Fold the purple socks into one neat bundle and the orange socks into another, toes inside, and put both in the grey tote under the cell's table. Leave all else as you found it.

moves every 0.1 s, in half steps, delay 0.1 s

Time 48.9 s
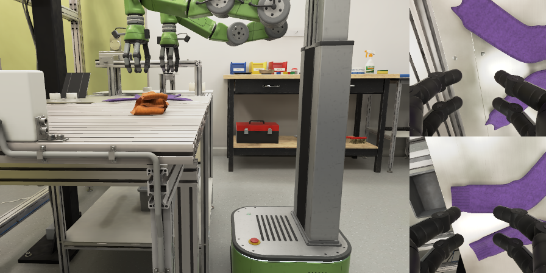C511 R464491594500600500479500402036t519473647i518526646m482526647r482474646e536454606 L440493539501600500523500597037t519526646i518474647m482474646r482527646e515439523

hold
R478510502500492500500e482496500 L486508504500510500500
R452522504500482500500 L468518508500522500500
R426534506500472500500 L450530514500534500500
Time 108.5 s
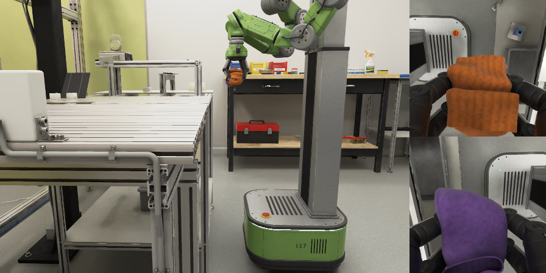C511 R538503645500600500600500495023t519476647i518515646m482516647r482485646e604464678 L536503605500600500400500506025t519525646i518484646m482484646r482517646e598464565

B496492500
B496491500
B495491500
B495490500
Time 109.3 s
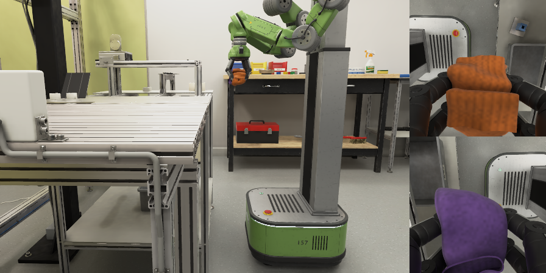C511 R542503652500600500600500495023t519476647i518515646m482516647r482485646e608464685 L541503612500600500400500506025t519525646i518484646m482484646r482517646e602464572

B497494500
B498495500
B498497500
hold
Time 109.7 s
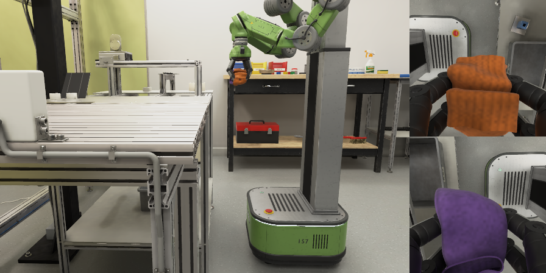C511 R544503655500600500600500495023t519476647i518515646m482516647r482485646e609464687 L542503615500600500400500506025t519525646i518484646m482484646r482517646e603464574

hold
hold
hold
hold
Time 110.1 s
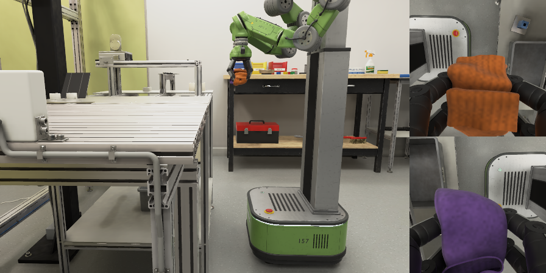C511 R544503655500600500600500495023t519476647i518515646m482516647r482485646e610464687 L542503615500600500400500506025t519525646i518484646m482484646r482517646e603464574

hold
hold
R500506500 L500506500
R500512500e500514500 L500512500e500514500
R500520500e500522500 L500520500e500522500
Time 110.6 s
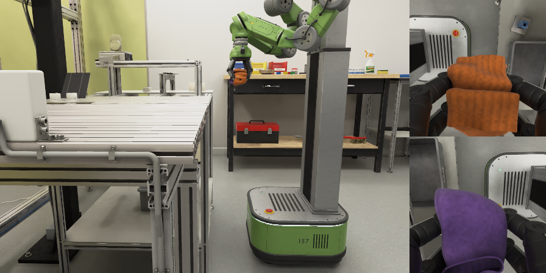C511 R544504655500600500600500495023t519476647i518515646m482516647r482485646e610465687 L542504615500600500400500506025t519525646i518484646m482484646r482517646e603464574

R502526501e500528500 L500526500e500528500
R502532501e500532500 L502532501e500532500
R502538501e500538500 L502538501e501538498
R501544498e500542500 L500544500e501542498
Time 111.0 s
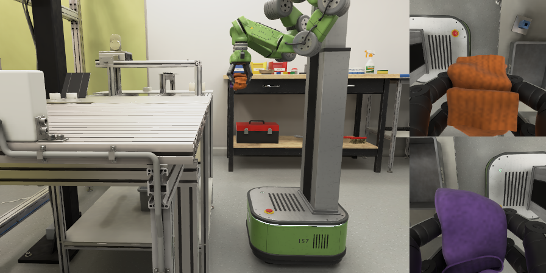C511 R544510655500600500600500495023t519476647i518515646m482516647r482485646e610472687 L542510615500600500400500506025t519525646i518484646m482484646r482517646e603472574

R501552498e502548501 L500550500e500548500
R500552500e502550501 L500550500e500550500
R500546500e500548500 L501546498e500548500
R500544500e500546500 L501544498e501546498
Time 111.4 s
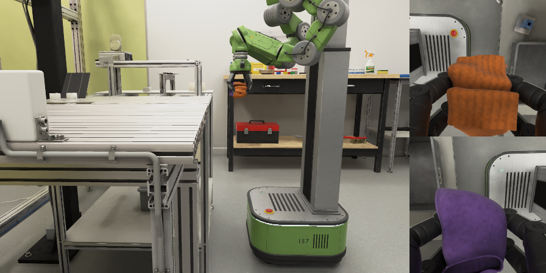C511 R544520655500600500600500495023t519476647i518515646m482516647r482485646e610480687 L542519615500600500400500506025t519525646i518484646m482484646r482517646e603479574

R500546500e500546500 L502546501e500546500
R502546501e500546500 L502546501e500546500
R500542500e500544500 L500544500e500544500
R500544500e500544500 L500544500e500544500
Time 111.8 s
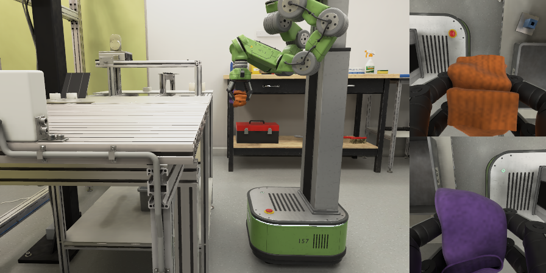C511 R544530655500600500600500495023t519476647i518515646m482516647r482485646e610492687 L542530615500600500400500506025t519525646i518484646m482484646r482517646e603491574

R500544500e500544500 L500546500e500544500
R502544501e500544500 L501544498e500544500
R501544498e500544500 L501544498e500544500
R501542498e500544500 L500542500e500544500
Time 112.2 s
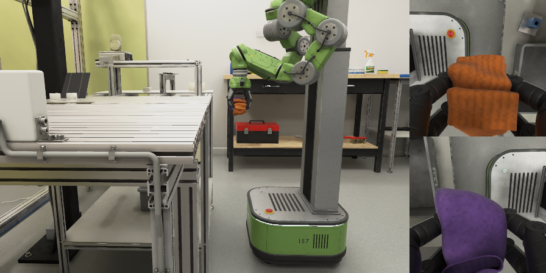C511 R544539655500600500600500495023t519476647i518515646m482516647r482485646e610501687 L542539615500600500400500506025t519525646i518484646m482484646r482517646e604500574

R500540500e500544500 L502542501e500542500
R500538500e500542500 L502540501e500542500
R500544500e500544500 L500544500e500544500
R500544500e500544500 L500544500e500544500
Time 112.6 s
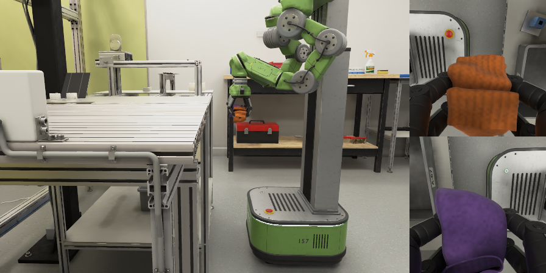C511 R544547655500600500600500495023t519476647i518515646m482516647r482485646e610508687 L542547615500600500400500506025t519525646i518484646m482484646r482517646e604507574

R502544501e500542500 L500542500e500542500
R500540500e500542500 L500540500e500542500
R500540500e500542500 L500540500e500542500
R500540500e500542500 L501540498e500542500
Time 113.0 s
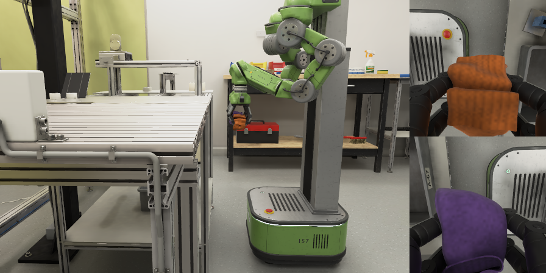C511 R544556655500600500600500495023t519476647i518515646m482516647r482485646e610517687 L542556615500600500400500506025t519525646i518484646m482484646r482517646e603516574

R502542501e502540501 L500540500e500542500
R502540501e500540500 L502540501e500540500
R500540500e500540500 L502540501e500540500
R500540500e500540500 L500540500e500540500
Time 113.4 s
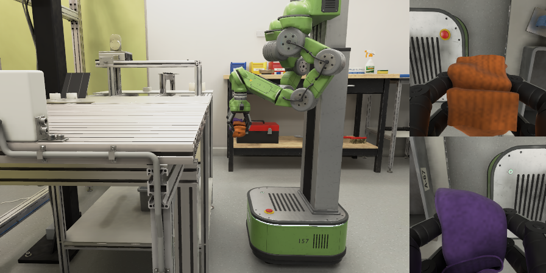C511 R544565655500600500600500495023t519476647i518515646m482516647r482485646e610525687 L542565615500600500400500506025t519525646i518484646m482484646r482517646e603525574

R500538500e500540500 L500540500e500540500
R500540500e500542500 L500542500e500540500
R501540498e500542500 L501540498e500540500
R501542498e500542500 L501540498e500542500
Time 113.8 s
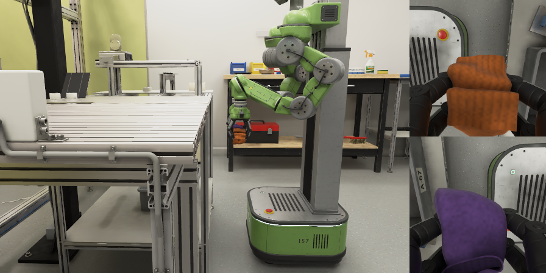C511 R544574655500600500600500495023t519476647i518515646m482516647r482485646e610536687 L542574615500600500400500506025t519525646i518484646m482484646r482517646e603535574

R500542500e500542500 L500540500e500542500
R500542500e500542500 L502542501e500542500
R500540500e500540500 L502540501e500542500
R502538501e500540500 L500540500e500540500
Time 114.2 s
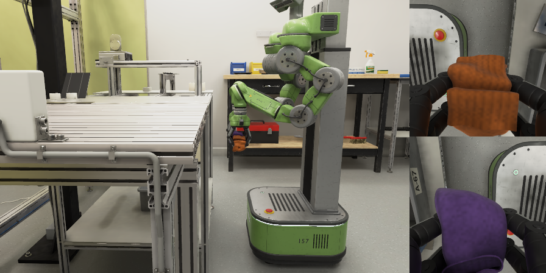C511 R544583655500600500600500495023t519476647i518515646m482516647r482485646e610544687 L542583615500600500400500506025t519525646i518484646m482484646r482517646e604544574

R502540501e500540500 L500540500e500540500
R500540500e500540500 L500540500e500540500
R500538500e500538500 L500538500e500540500
R500538500e500538500 L500538500e500538500
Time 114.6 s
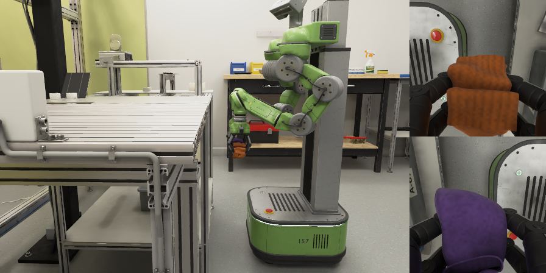C511 R544590655500600500600500495023t519476647i518515646m482516647r482485646e610551687 L542590615500600500400500506025t519525646i518484646m482484646r482517646e603550574

R500536500e500538500 L500536500e500536500
R500536500e500538500 L500536500e500538500
R500534500e500536500 L500534500e500536500
R500530500e500532500 L502530501e498534499
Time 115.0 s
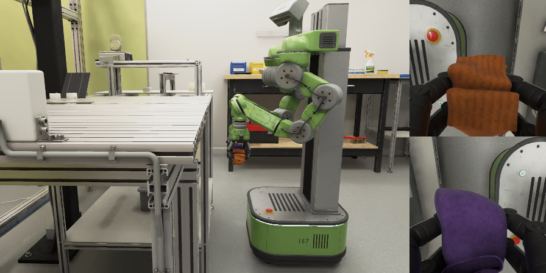C511 R544598655500600500600500495023t519476647i518515646m482516647r482485646e610558687 L542598615500600500400500506025t519525646i518484646m482484646r482517646e603558574

R500522500e497526501 L502522501e497526501
R502516501e497520501 L500516500e497520501
Re500510500 Le500510500
R500504500e499504502 Le500504500
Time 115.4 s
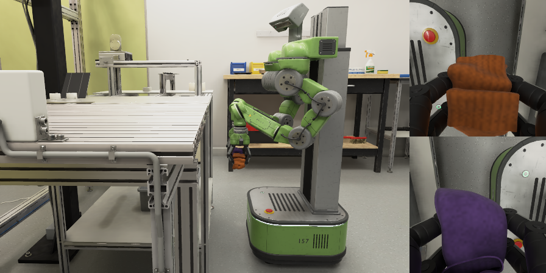C511 R544603655500600500600500495023t519476647i518515646m482516647r482485646e610564687 L542603615500600500400500506025t519525646i518484646m482484646r482517646e603564574

hold
hold
hold
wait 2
R483510516500500504500 L483512516500500504500
